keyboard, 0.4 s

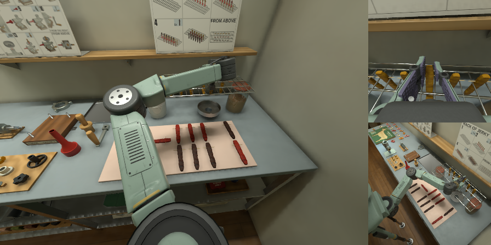R 107 255 682, -19 37 91, 98 5 18, 19. Base. Head -6 43. Camera 477, 0 68 73, 100 0 0

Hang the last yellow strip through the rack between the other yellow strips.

> f11 s2 k3 l1 x9
